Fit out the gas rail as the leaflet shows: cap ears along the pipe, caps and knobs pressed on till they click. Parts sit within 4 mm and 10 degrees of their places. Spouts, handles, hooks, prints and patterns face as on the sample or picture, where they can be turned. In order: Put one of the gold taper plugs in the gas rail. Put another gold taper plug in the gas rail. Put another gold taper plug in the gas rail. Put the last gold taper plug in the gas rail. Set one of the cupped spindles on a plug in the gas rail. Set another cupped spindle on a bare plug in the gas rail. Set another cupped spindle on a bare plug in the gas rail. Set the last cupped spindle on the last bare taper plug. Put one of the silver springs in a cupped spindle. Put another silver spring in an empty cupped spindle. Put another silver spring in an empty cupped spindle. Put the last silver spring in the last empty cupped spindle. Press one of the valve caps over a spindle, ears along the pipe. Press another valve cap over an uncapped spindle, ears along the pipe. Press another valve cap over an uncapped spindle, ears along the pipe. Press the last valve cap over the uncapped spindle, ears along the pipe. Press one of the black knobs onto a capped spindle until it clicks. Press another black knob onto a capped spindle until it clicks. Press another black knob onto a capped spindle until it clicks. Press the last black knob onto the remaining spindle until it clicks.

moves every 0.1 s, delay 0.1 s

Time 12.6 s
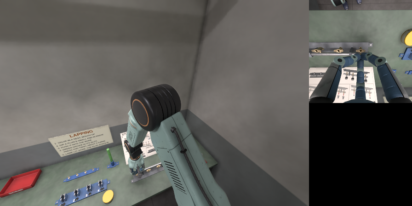C529 R476672339500600500401500515001t500492646i507504647m492504646e504533308

R500505500t499507496i490496494
R500505500i490495494
R500505500m510496494
R500505500
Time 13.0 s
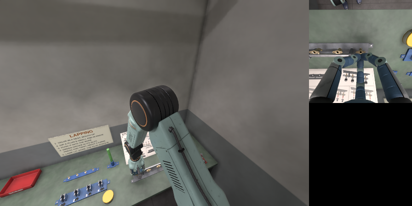C529 R475674339500600500401500515001t500493646i507504647m492505646e502534309

R500505500
R500505500
R500505500i489495494m511494494
R500504500
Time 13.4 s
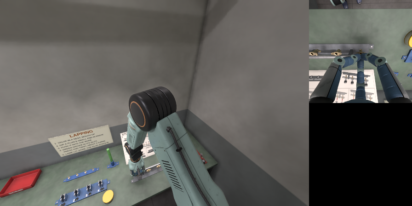C529 R476676339500600500401500515000t500493646i507504647m492505646e501536310

R500504500
R500504500i488495493m512494493
R500500500
R500499500
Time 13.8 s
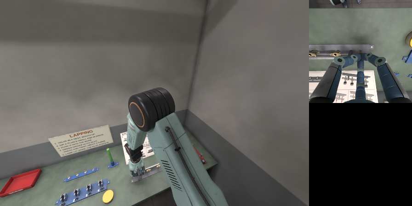C529 R475677339500600500401500515000t500493646i507504647m492505646e501536311

hold
hold
hold
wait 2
R500500501
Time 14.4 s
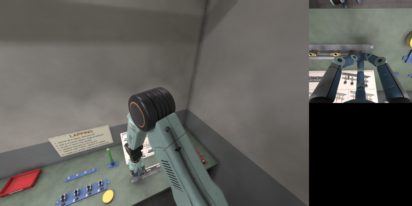C529 R475677339500600500401500515000t500493646i507504647m492505646e501536311

hold
R499501500
Rt499506497i488496493
R499501499
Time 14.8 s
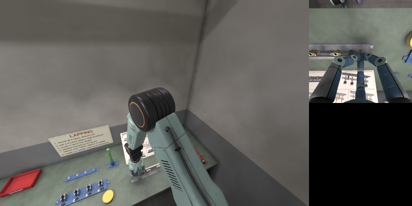C529 R475677339500600500401500515000t500493646i507504647m492505646e501536311

R500500498
R501500498
R502501500
R502501501
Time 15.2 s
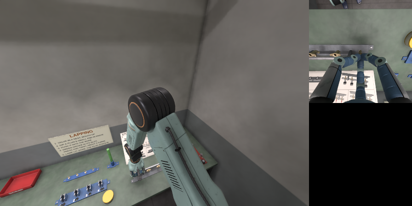C529 R476677339500600500401500515000t500493646i506504646m492505646e501536311

R502500501
R501500501
R500500502
R499501501
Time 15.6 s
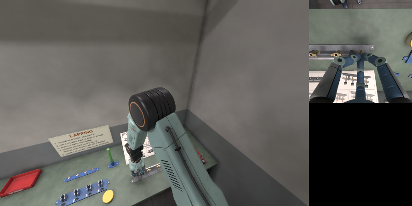C529 R476677340500600500401500515000t500493646i506504646m492505646e501536311

R498501499
hold
hold
hold
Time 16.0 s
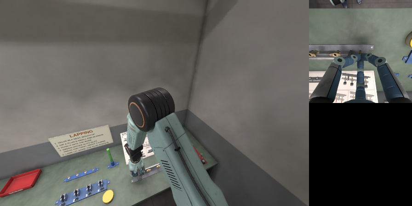C529 R475677339500600500401500515000t500493646i506504646m492505646e501536311

hold
R500501501
R500503501
R500504501
R500504500
R500505500
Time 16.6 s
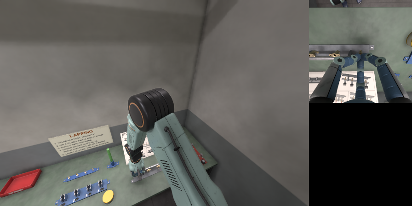C529 R475679340500600500401500515000t500493646i506504646m492505646e500537312

R500504500
hold
hold
Rt500503499i494498497m506497497
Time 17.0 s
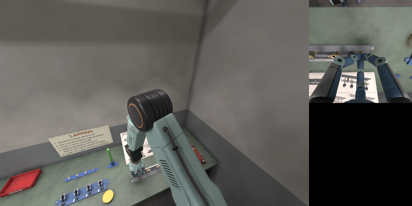C529 R475680339500600500401500515000t500493646i506504646m492505646e500538312

Rt500499500i500499500m501500500
Rt500498500i502501500m498501500
Rt500496500i504502500m496502500
Rt500496500
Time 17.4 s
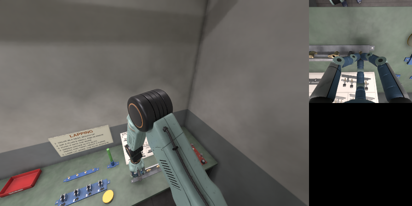C529 R475680340500600500401500515005t500490646i508505646m490506646e500538312

Ri503502500
Rt500498500i502502500m500501500
hold
R500497500m501500500
R500492500
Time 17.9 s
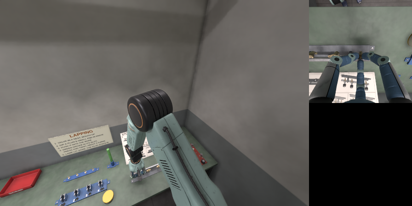C529 R475680339500600500401500515011t500487646i511507646m488507646e500538312

R502491501i501501500m499500500
R504494502t500499500m499500500
R515497507
R531498514
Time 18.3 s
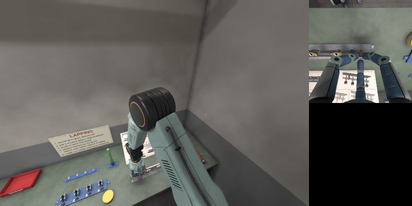C529 R478676341500600500401500515012t500486646i512508646m488507646e503536312

R542497520
R546498521
R547499522500500500500t500499500
R548499522i501500500
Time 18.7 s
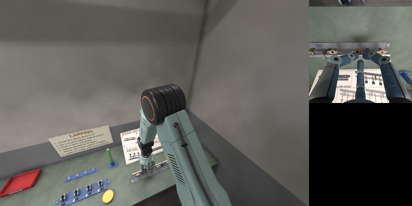C529 R497676350499600500401499515013t500486646i512508646m488507646e513534317

R547499522
R547500521500501499500
R547501521
R547500522
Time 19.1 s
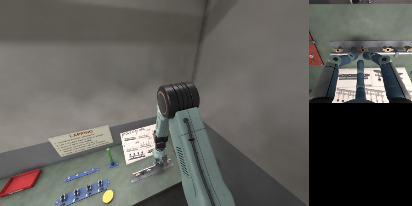C529 R518676360499600499401499516013t500485646i513508646m487507646e524535322

R547500522
R547501521
R547501521
R547502522
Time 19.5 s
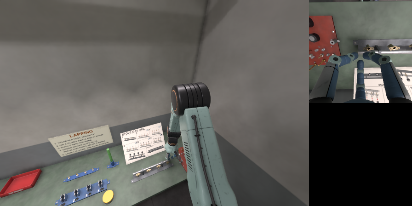C529 R536676368499600500401499516014t500485646i513508646m487507646e535537327

R547502522500501499500
R546502522
R546503522
R546505521
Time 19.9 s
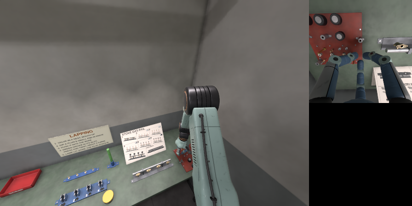C529 R556677378500600499401500517014t500485646i513508646m487507646e547542332

R541506519
R534508516501501500500
R524509511
R513509506
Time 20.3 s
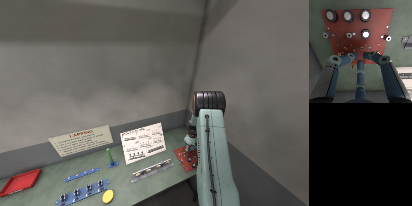C529 R573680386499600500402499517014t500485646i513508646m487507646e556549337

R505507502
hold
hold
hold
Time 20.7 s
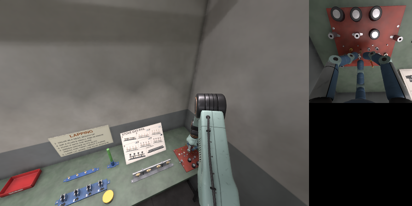C529 R575682387500600500402500518014t500485646i513508646m487507646e556550338

R499505500
R499510500
R500514500
R500515500
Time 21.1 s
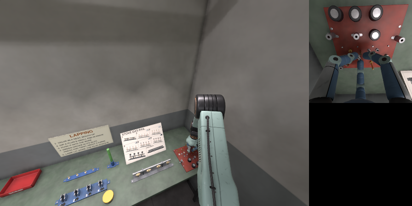C529 R575686387500600500402500517014t500485646i513508646m487507646e557553339

R500513500
R500508500
R500504500
hold
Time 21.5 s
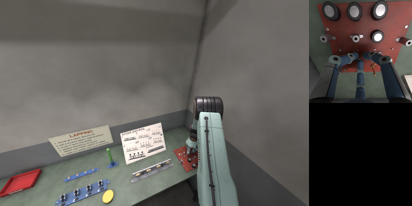C529 R575690387500600500402500517014t500485646i513508646m487507646e557555341

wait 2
Rt500504500i497498500m504498500
hold
R501500499t500504500i497498500m504498500
Rt500504500i496498500m504497500
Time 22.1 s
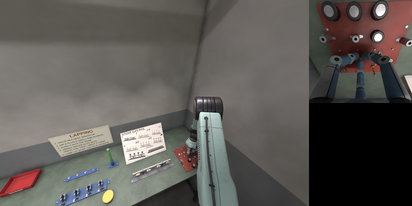C529 R575690387500600500402500517007t500489646i510506646m491505647e557555341

R500500500t500504500i496498500m504497500
Rt500504500i496498500m504497500
Rt500501499i497498498m503498498
Rt500504497i493496495m507496495
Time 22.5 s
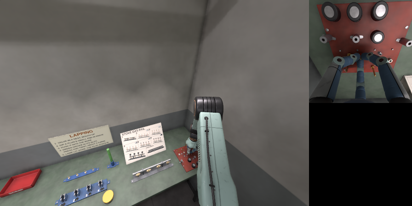C529 R575690387500600500402500517003t500491647i509505647m492504648e557555341

Rt500508495i490494493m511494492
hold
hold
Rm509496495
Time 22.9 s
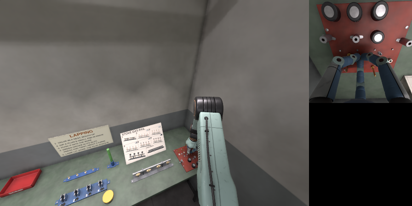C529 R575690387500600500402500517001t500491646i508505646m494503646e557555341

R500495500i491494494
R500487500i491493494
R496475498
R488464495
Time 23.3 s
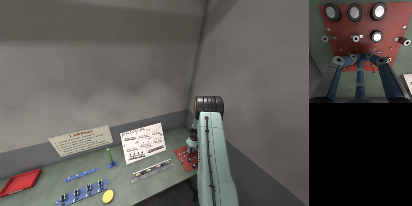C529 R575686387500600500402500518001t500491646i508505646m494503646e556551338

R477462489
R466468484500499499500
R459477481
R455484480i492492494m508496495
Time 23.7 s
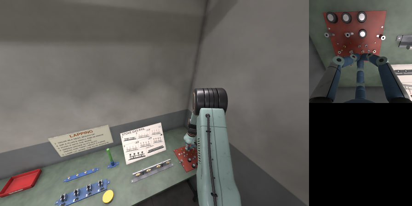C529 R564671381501600501401501517000t500491646i508505646m494503646e547538329

R454490479499499501500
R454493478
R453495478
R453496479
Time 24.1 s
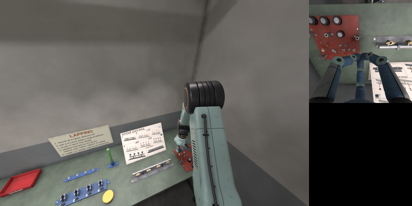C529 R541666371501600500401501516001t500491646i509504646m494503645e536532321

R453497478
R453498478m507497496
R452499478
R452500478500499501500
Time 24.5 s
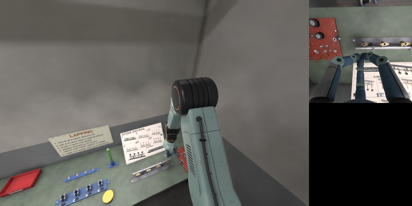C529 R520665361501600500401501516001t500491646i509504646m495503645e526529315

R453501479
R454501479
R458502480
R464502483499499500500
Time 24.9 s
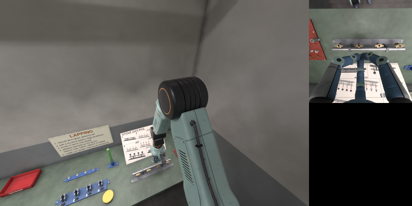C529 R503666352500600501401500515001t500491646i509504646m495503645e518528310

R473503488
R484505493
R493504497t501509495m506497497
R498502499500500501500
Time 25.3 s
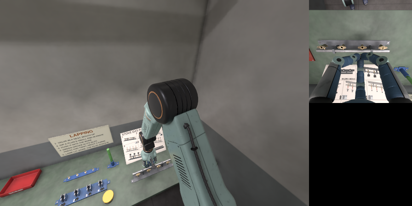C529 R492668347501600500401501514001t500491646i509504646m495503645e513529309

hold
R500500500
hold
R500501500t501507496i489492493
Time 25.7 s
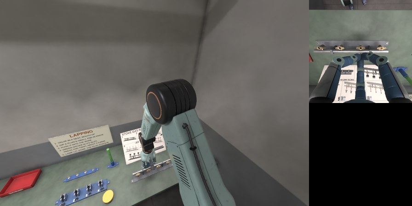C529 R492668347500600500401500514000t500492645i509504646m494503646e513529310

R501503499
R502505499
R501505499
R500505500
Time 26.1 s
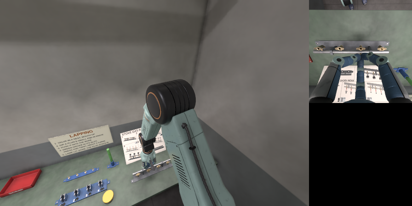C529 R493669347500600500401500514000t500493645i509504646m494503646e513530311

R500505500
R500505500
R500505500
R500505500t501506497i489493493
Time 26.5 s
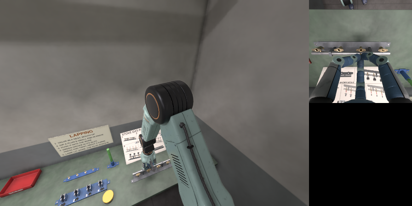C529 R493671347500600500401500514000t500493645i509504646m494503646e512532312

R500505500
R500505500
R500505500
R500505500
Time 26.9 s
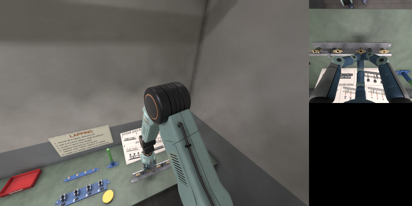C529 R493674347500600500401500514000t500492645i509505646m494503646e511533314

R500505500
R500505500
R500505500
R500505500
